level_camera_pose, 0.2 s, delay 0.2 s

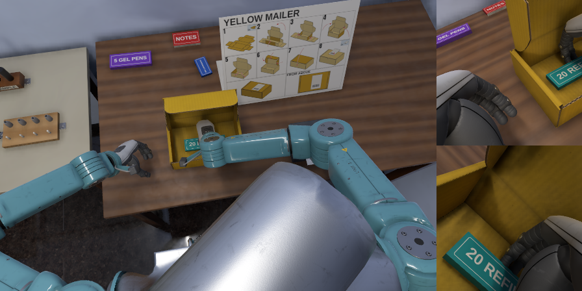R -33 934 350, 0 100 0, -15 0 99, 35, tips 15 19 124, 21 68 125, 4 69 125. L -200 869 251, 41 89 -18, 8 -24 -97, 46, tips 15 -17 125, 21 -77 126, 4 -78 125. Base. Camera 1736, 1 94 34, 100 -1 0
R492733337500600500485500599035t500500500i500500500m500500500 L450717313541589482508476403046t500500500i500500500m500500500 B500500500

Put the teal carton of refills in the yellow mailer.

R492735338500600500485500599021t501500500i500499500m500499500
